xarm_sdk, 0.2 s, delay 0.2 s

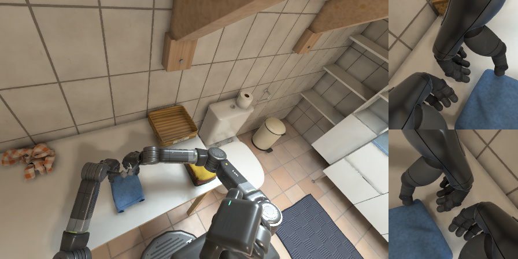R 526 105 54, -12 3 -99, 89 45 -10, 45, tips 15 17 124, 21 77 125, 4 77 126, -13 77 122, -28 80 110. L 531 187 53, -13 -2 -99, -84 54 10, 45, tips 15 -17 124, 21 -77 126, 4 -77 125, -13 -77 122, -28 -79 110. Base. Camera 90 235 994, 45 -47 -76, -48 -84 23
right.set_servo_cartesian([526.3, 104.5, 54.2, -174.4, -4.8, 116.2])
right.set_gripper_position(401)
right.move_thumb(15.3, 16.6, 124.5)
right.move_index(21.2, 76.8, 125.4)
right.move_middle(4.0, 77.1, 125.6)
right.move_ring(-12.6, 77.3, 121.6)
right.move_little(-27.8, 79.9, 109.6)
left.set_servo_cartesian([531.3, 186.9, 53.3, 174.4, -4.7, -122.3])
left.set_gripper_position(400)
left.move_thumb(15.1, -16.6, 124.4)
left.move_index(21.0, -76.7, 125.6)
left.move_middle(3.8, -76.9, 125.3)
left.move_ring(-12.5, -77.2, 121.8)
left.move_little(-27.9, -79.4, 109.5)
base.move(0.0, 0.0, 0.0)

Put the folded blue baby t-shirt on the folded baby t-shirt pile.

right.set_servo_cartesian([527.2, 107.0, 33.2, -174.5, -5.9, 115.2])
right.set_gripper_position(402)
right.move_thumb(15.4, 16.3, 124.5)
right.move_index(21.2, 76.9, 125.4)
right.move_ring(-12.5, 76.9, 121.6)
right.move_little(-27.7, 79.3, 109.6)
left.set_servo_cartesian([530.9, 186.8, 32.8, 174.3, -5.9, -121.3])
left.set_gripper_position(401)
left.move_thumb(15.0, -16.4, 124.4)
left.move_index(21.0, -76.2, 125.6)
left.move_middle(3.8, -77.0, 125.3)
left.move_ring(-12.5, -76.8, 121.8)
left.move_little(-27.9, -79.6, 109.5)
